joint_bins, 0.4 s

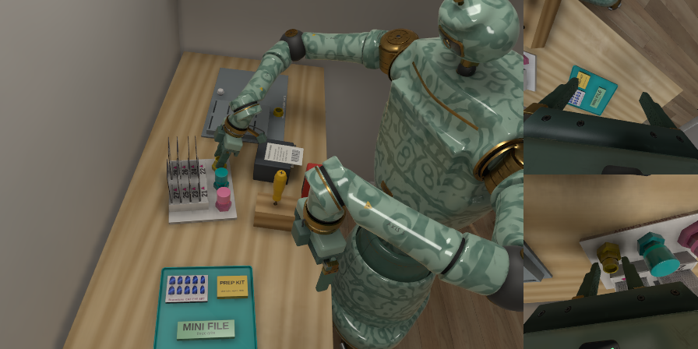R joints 79 48 -86 96 -146 83 -141, 575 -269 53, 34 -5 -94, 15 99 0, 39. L joints 116 45 -94 94 142 -119 89, 522 245 277, 0 0 -100, 0 100 0, 110. Torso joints 284. Base. Camera 788 604 955, -26 -63 -73, -95 30 8

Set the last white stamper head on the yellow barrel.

147 140 129 140 137 148 118 90 128 128 128 128 128 128 128 255 128 128 128 128
